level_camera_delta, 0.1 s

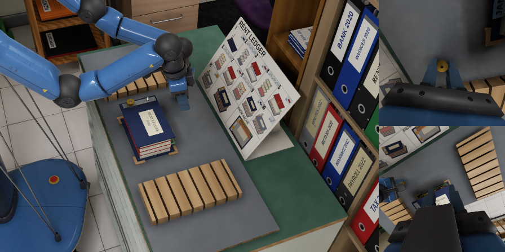R 36 1069 1032, 22 97 3, 9 1 -100, 34. L 25 1279 1264, -1 100 0, -100 -1 5, 25. Base. Camera 1309, 4 75 66, 100 -5 0

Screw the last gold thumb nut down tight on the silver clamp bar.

R500500500 L502470490499492499475 B500500500
